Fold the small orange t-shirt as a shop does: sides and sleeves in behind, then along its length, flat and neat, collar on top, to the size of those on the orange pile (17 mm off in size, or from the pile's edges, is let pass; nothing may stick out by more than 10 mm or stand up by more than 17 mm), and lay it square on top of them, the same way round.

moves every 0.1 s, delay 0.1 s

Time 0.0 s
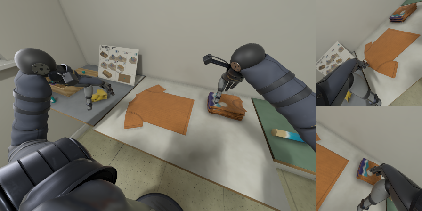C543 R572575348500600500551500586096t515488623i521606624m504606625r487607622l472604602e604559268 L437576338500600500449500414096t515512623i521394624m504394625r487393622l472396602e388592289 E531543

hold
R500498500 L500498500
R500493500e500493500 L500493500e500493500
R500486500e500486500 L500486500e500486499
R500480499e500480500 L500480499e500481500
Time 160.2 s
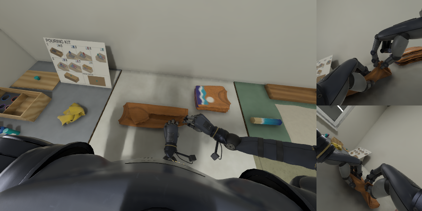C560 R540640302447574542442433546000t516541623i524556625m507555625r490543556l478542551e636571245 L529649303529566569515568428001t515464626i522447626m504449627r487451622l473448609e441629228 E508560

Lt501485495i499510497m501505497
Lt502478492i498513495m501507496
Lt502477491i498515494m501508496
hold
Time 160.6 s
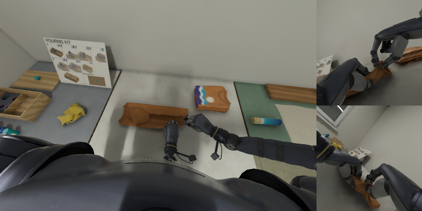C560 R540640302447574542442433546000t516541623i524556625m507555625r490543556l478542551e636572245 L529649303529566569515568428000t515464626i522448626m504450626r487453622l473451609e441629228 E508560

R500500500500501500500
hold
hold
hold
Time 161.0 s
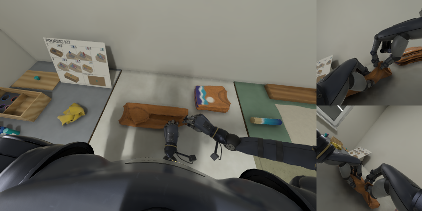C560 R540640302448574542442433546000t516541623i524556625m507555625r490543556l478542551e636572244 L528649303529566569515568428000t515463626i521447626m504450626r487453622l473451609e441629228 E508560

hold
R499499501t500512496m499494497r500500501
R499498501499500500500t500505499i499497499m499498499r500498502l501499502
R498498502499500499500t499496501i500502500m500503500r500498506l500499503
R499499502499500498500t499492501i500505500m500506500r500498509l500499505
R501500501498500498500t499487501i500509500m500510500l500499504
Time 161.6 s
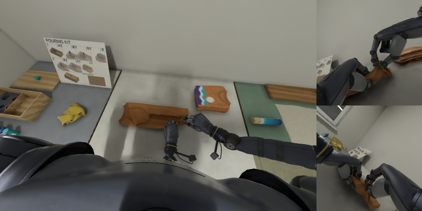C560 R540640302448575541442434547001t516540623i523557625m506556625r490541558l478541553e636572245 L528649303529566569515568429000t515463626i521447626m504450626r487453622l473451609e441629228 E508560

R505500500497500497500t499492501i500505501m500506501 L500499500
R509500500496500495500t500492501i500507501m500507501r500500502l500500502 L500498501
R512501501495500493500t500496500i500504500l500500502 L500497501
R512501502494499492500t500494500i500507500m500506500 L500495501
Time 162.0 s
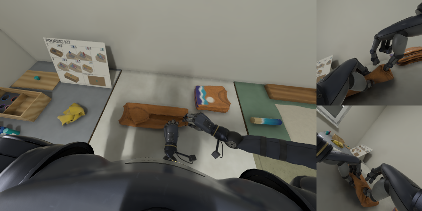C560 R542640302452579538438439550020t515529625i524564626m506565625r490540565l478540557e637570243 L528649303529566569514568428000t515463626i521447626m504450626r487453622l473451609e441629228 E508560

R510502503493499492500t500498500i500502500m500502500 L500495501e499501503
R510502505493498492500t500493500i500506500m500506500 L500495501
R509502505493497491500t500497500i500503500m500503500l501499501 L500494502
R507502505495496493500t500493500i500507500m500507500e500488512 L500494502
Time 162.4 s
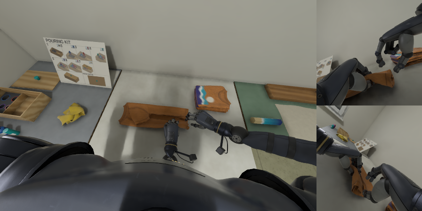C560 R548641304463589527429454554034t515522625i524571626m506571625r490540566l478540559e638566242 L528646303529566569514568429000t515463626i521447626m504450626r487453622l473451609e440629228 E508560

R507502504496495495500t500499500i500501500m500501500e499477526 L500494501
R508502507498495496500t500493500i500507500m500507500e497471533 L500495501
R506502505498494497500e494468536 L500496502
R505501504499494498500t500498500i500502500m500502500e491472534 L500495502
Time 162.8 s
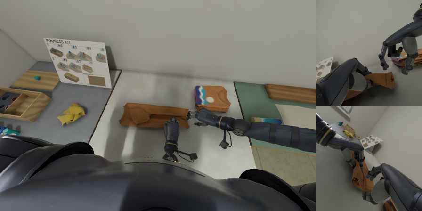C560 R551642305468592521423462551041t515519625i524575626m506575626r490540566l479539559e637558251 L528644304529566569514568429000t515463626i521447626m504450626r487453622l473451609e440629228 E508560

R504500502t500495500i500504500m500504500e494482520 L500494501
R502500500500499499500e498494506 L500495501
Re500498501 L500497500
L500498500
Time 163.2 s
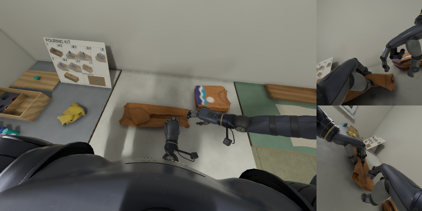C560 R552642306469593519420464547053t515513625i524581626m506581626r490540566l479539559e635549260 L529642305529566569514568428000t515463626i521447626m504450626r487453622l473451609e441629228 E508560

hold
hold
hold
hold
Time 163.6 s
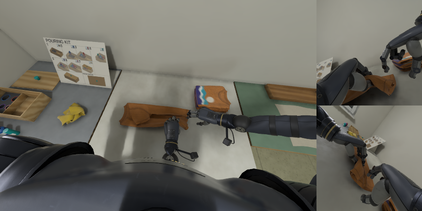C560 R552643306469593519420464547056t515511625i524582626m506582626r490540566l479539559e635549260 L529642305529566569514568428000t515463626i521447626m504450626r487453622l473451609e441629228 E508560

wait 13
Ri500501500
Rt500494501i500507501m500504500r500499505l500500501
Rt500486501i499516501m499512501r499501524l501498514
Rt500480499i498517499m498519500r497527550l499510538
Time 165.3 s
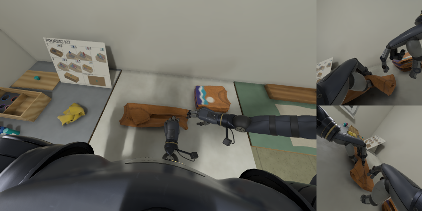C560 R552643306469593519420464547062t514508625i524587626m506584626r490539569l479539560e635549260 L528642305529566569514568428000t515463626i521447626m504450626r487453622l473451609e441629228 E508560

Rt501483497i497515497m498519499r497558550l495541547
Rm498513499r499559530l492566527
Rr500543506l492555505
Ri500502500r500519498l498527494
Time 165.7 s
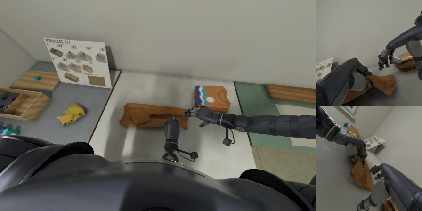C560 R552643306469593519420464547096t515489623i521604624m504605625r488594624l473587608e635549260 L528642305529566569514568428000t515463626i521447626m504450626r487453622l473451609e441629228 E508560

Rt500499500l500509496
Rl501503499
hold
Rr500501500
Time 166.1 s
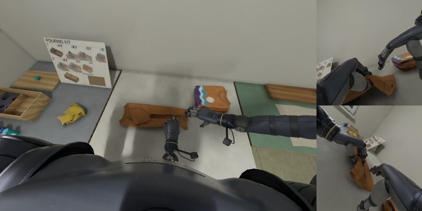C560 R552643306469593519420464547096t515487623i521606624m504606625r487606622l472604602e635549260 L528642305529566569514568428000t515463626i521447626m504450626r487453622l473451609e441629228 E508560

hold
hold
Rl500501500
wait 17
R501500500499500499500t500501501i500499501m500499500r500499500l500501500
R501499500498500497500t500503501i500498501m500497500r500497500l500499500
R502498500496501494500
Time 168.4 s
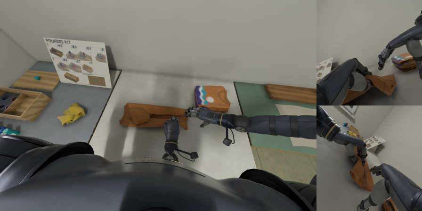C560 R553643306470594518419465547096t515487623i521606624m504606625r487607622l472604603e635549260 L528642305529566569514568428000t515463626i521447626m504450626r487453622l473451609e441629228 E508560

R504497501495501492500t500505501i500496501m500497500r500497500l500498501
R504497500494500491500t500505502i500498501m500499500r500497500
R505497500494500490500t500510502i500496501m500498500r500495500l500497502e506518479
R506497500495501492500t500502501i500498500m501500500l500498501e504513485
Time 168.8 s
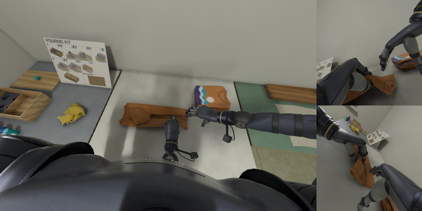C560 R554642306480597511416477550095t515492624i521601626m504603625r487603622l472602603e636551256 L529642305529566569515568428000t515463626i521447626m504450626r487453622l473451609e441629228 E508560

R507498500496501494500t500503501i500497501m500499500r500496500l500496502e501505494
R506499501498499496500t500497499i500499499m500497500l500502499e501501497
R506500500499497498500t500500499i500497499m500495500r500496500l500498501e501498498 L500499501500500499500
R507500500500492499500m500495500r500496500l500496502e500499499 L500498501
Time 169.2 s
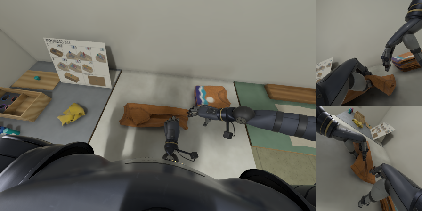C560 R557641306490599505415489551088t515497626i521599626m504601625r487598622l472599605e637554252 L528642305529566569514568429000t515463626i521447626m504450626r487453622l473451609e441629228 E508560

R507501501500487500500t500502499i500494499m500495500r500496500e499503501 L500497501500500498500
R506502501500483500500t500503500i500498499m500495500r500496500l500495502 L499496501500500497500
R505501501500482500500t500504500i500495500m500495500r500495500l501495502 L499495501499500496500
R503501502500484501500t500505500i500496500m500495500 L499495502499500496500
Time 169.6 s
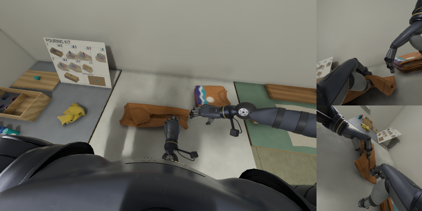C560 R560641306490599504407490535080t515498624i521593626m504595625r487593622l472595607e637555252 L528640305531565569517568429000t515463626i521447626m504450626r487453622l473451609e440629229 E508560

R502501502500488501500i500495500m500495500r500495500l500495502 L499496502500500496500
R502502501501493503500t500504500i500495500m500495500 L499495502500500496500
R502504501501496506500t500504500i500495500m500495500r500495500l500495501 L499495501499500496500
R502506501502498511500t500504500i500496500m500495500 L500495501499500495500
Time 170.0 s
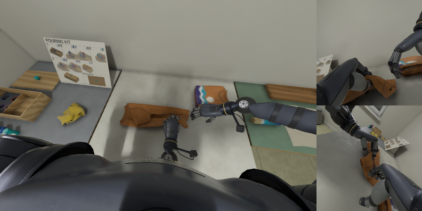C560 R562642307487599502402487517070t515503625i521587625m504589625r487587622l472589609e637558253 L528638306536564569521566428000t515463626i521447626m504450626r487453622l473451609e440629229 E508560

R502507502503498515500t500504500i500496500m500495500r500495500 L500495501500500495500
R502507502503499516500t500504500m500496500r500497500l500498499 L500495502500500496500
R501507502502500516500t499504500i500496500m500495500r500496500l500497499 L500495502500500496500
R500506502502500514500t500504500m500497500 L499496501500500497500
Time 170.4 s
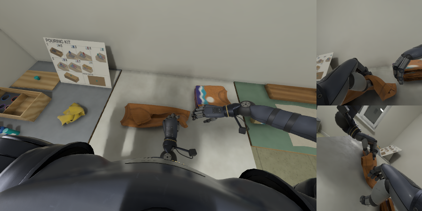C560 R562645308467594504407467514060t515508625i521582625m504583625r488582622l473585610e636565250 L528636307540562568525564427000t515463626i521447626m504450626r487453622l473451609e439629229 E508560

R500505502503500513500t500504500i500496500m500496500r500497500l500497500 L499497501499500498500
R499505501503500512500t500505500 L500498500499500498500
R497506501502500511500i500497500m500497500r500497500l500497500
R496506502501500511500t500504500 L500499500
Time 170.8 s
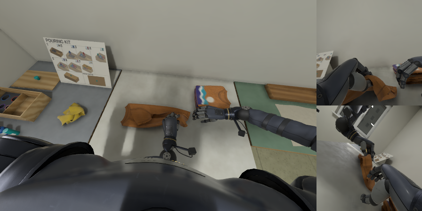C560 R561647309449585508415448512051t515513625i521578625m504578625r488579622l473581609e635572249 L528634307542560568528562427000t515463626i521447626m504450626r487453622l473451609e439629229 E508560

R496505502501500511500t500504500i500497500m500498500r500497500l500498500
R496505501501500509500t500503500
R496504501502500508500t500504500i500498500m500498500l500499500 L500500500
R497503501501500506500t500509498i500495499m500497499l500499500
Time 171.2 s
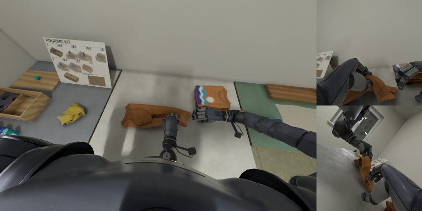C560 R559649309434575509426434511043t515517625i520575625m504576625r488576622l473578609e631580251 L528634307542560568528562427000t515463626i521447626m504450626r487453622l473451609e439629229 E508560

R498502500500500503500t500501500i501500500m500499500
hold
hold
Rt500498500i500501500m500501500
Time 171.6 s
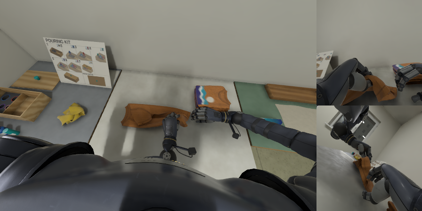C560 R558649310431572510429431510039t515520624i521574625m504575625r488576622l472578609e631581251 L528634307542560568528562427000t515463626i521447626m504450626r487453622l473451609e439629229 E508560

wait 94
R499499500500501501500t500499500i500501500l500501500
R499499500499503501500t500497500i500503500m500502500r500502500l500502500
R498499500498505500500
R497499500497507500500t500496500i500504500m500504500r500504500l500504500
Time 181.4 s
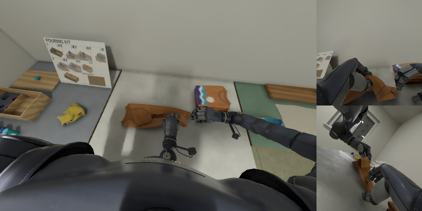C560 R557649310431572511430430513044t515517624i521577625m504576625r488577622l472579609e631581250 L528634307542560568528562427000t515463626i521447626m504450626r487453622l473451609e439629229 E508560

R496499501496510501500t500497500
R495498501495512502500t500496500i500503500m500504500r500504500l500504500
R495499501495513502500i500503500m500503500r500503500l500503500
R495499501495513502500t500497500i500503500m500503500r500504500l500503500
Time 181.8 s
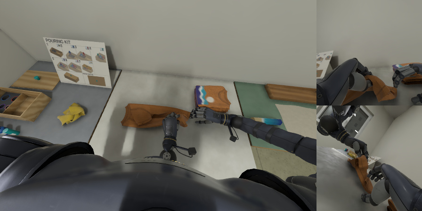C560 R556649310432572516433431527051t515514624i521580625m504580625r488580622l472583609e632580247 L528634307542560568528562427000t515463626i521447626m504450626r487453622l473451609e439629229 E508560

R494499501496513502500t500497500i500503500m500503500l500503500
R494499502496513502500t500496500i500503500m500503500r500503500l500503500
R495499502495514503500i500503500m500503500r500502500
R495500501495515504500t500497500i500503500m500503500r500503500l500502500
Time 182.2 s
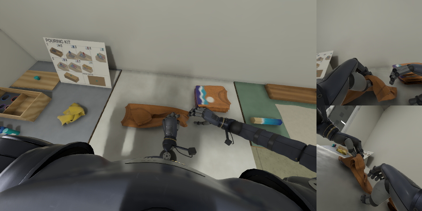C560 R553648311434571524442431544058t515510624i521583625m504584625r488584622l472587609e633581241 L528634307542560568528562427000t515463626i521447626m504450626r487453622l473451609e439629229 E508560

R494501501496516505500
R494500501496516505500t500498500i500502500m500502500r500503500l501500500
R493500500497516505500l501501500
R492501500498515505500r500501500
